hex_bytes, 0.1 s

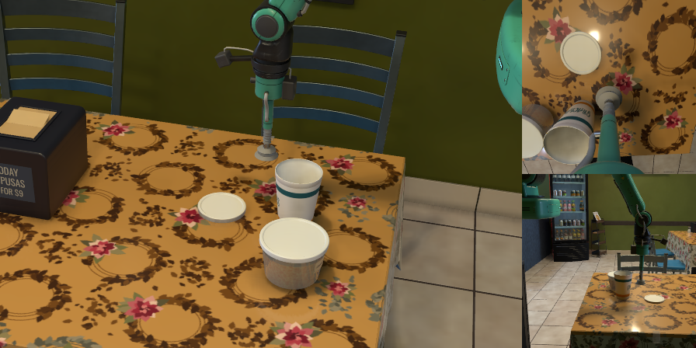R 47 851 1412, 1 100 -1, 21 1 98, 40. Camera 949, 2 53 84, 100 -4 0

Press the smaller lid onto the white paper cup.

814825891800800800000
